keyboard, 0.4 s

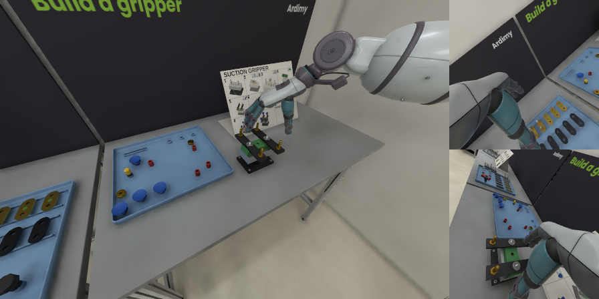R 153 293 442, 0 100 1, -99 -1 16, 116, tips 21 -11 153, 33 126 155, 9 125 155. L -618 84 112, 0 100 0, 26 0 -97, 119, tips 21 14 152, 30 -130 154, 6 -130 154. Base. Head -15 42. Camera 440, 0 67 75, 100 0 0

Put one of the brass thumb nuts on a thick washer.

R> a30 r40 w9 q1 j1 x32 thumb 0 14 0 index 0 -14 0 middle 0 -13 1
